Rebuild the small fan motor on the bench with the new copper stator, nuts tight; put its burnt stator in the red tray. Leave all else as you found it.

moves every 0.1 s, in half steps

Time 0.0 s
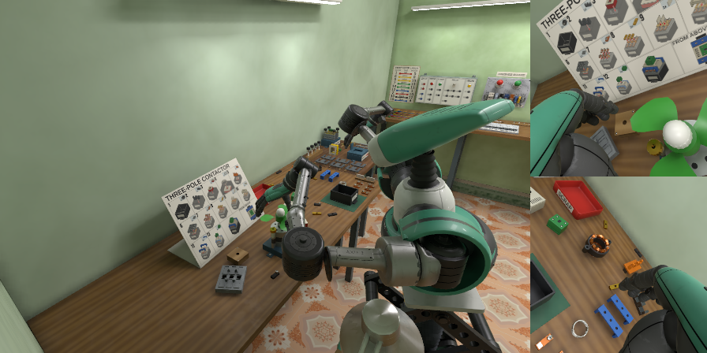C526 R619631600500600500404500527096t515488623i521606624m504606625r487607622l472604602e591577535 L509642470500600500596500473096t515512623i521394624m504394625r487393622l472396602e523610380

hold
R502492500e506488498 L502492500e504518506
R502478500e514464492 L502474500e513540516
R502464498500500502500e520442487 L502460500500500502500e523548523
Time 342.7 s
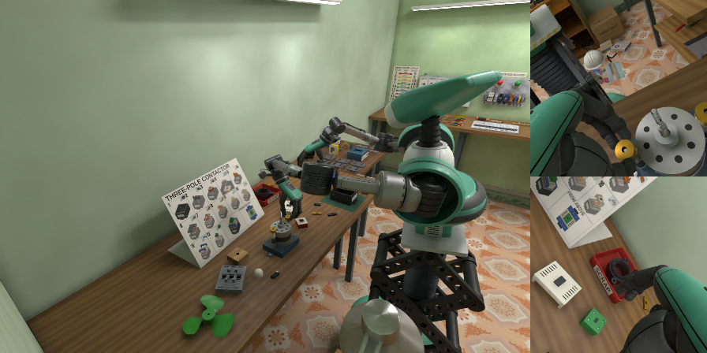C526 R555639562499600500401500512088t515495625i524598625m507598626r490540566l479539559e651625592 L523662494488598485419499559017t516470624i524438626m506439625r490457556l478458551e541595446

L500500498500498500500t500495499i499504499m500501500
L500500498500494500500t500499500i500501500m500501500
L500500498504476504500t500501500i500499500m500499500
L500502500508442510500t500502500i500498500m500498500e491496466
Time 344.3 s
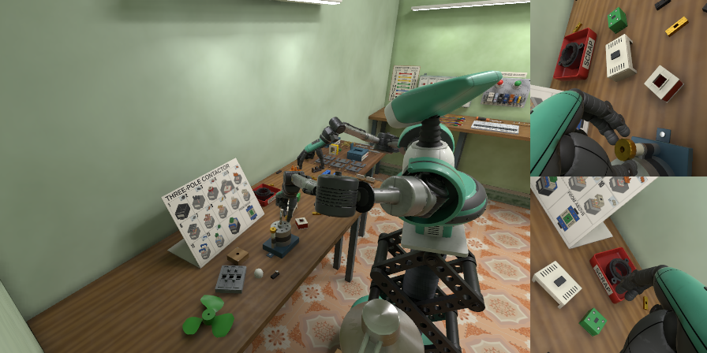C526 R555639562500600500401500512088t515495625i524598625m507598626r490540566l479539559e651625592 L523663494488598484512486402026t516473624i524432626m506433625r490460563l478461556e544583400

Re498502498 L502502500510418512500r500500502e498532486
L500500500512416514500t499501500r500500502l501500502e492556494
L498498500513406516500r500500502
L498500500513396516500r500500502l500500502
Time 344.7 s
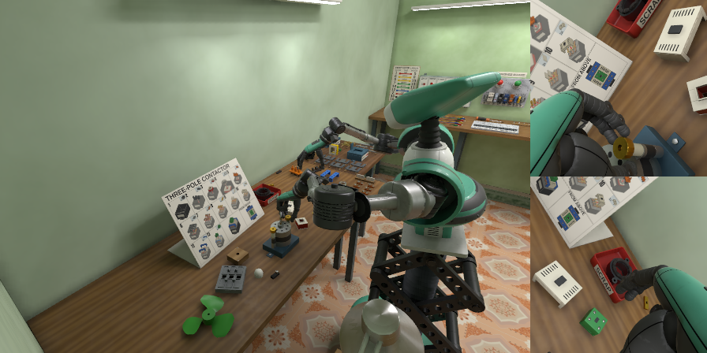C526 R555639562500600500401500512088t515495625i524598625m507598626r490540566l479539559e650626592 L523663493488598485562495422027t515474624i524432626m506433625r490460565l479461558e543591399

L498496504515390518500
L500498504515390518500l500500501
L500500502513390518500e482504611
L500500500513390518500
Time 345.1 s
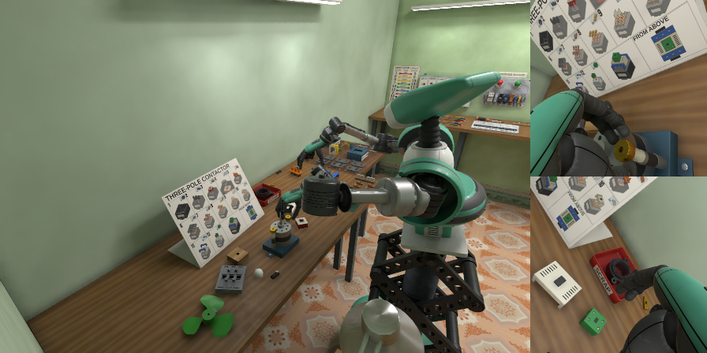C526 R555638562500600500401500512088t515495625i524598625m507598626r490540566l479539559e650625592 L522663494488598486599512498027t515474624i524432626m506433625r490460566l478461559e538593417

L500500500511388518500e498500610
L502504498511388516500e510474614
L502498500511390516500e522450611
L502498500513392516500e527452595
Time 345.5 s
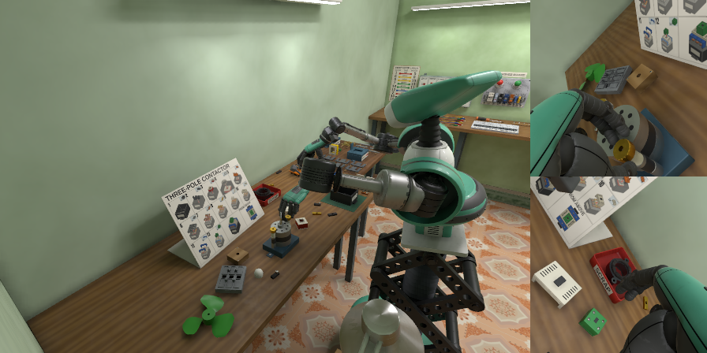C526 R555639562500600500401500512088t515495625i524598625m507598626r490540566l479539559e650625592 L523663494487598485570519569027t515474624i524432626m506433625r490460566l478461559e540589439

L502496500510404514500e527466575
L500498500508420512500e520486551
L500498500508432508500e517488541
L500500500506450506500e519478533
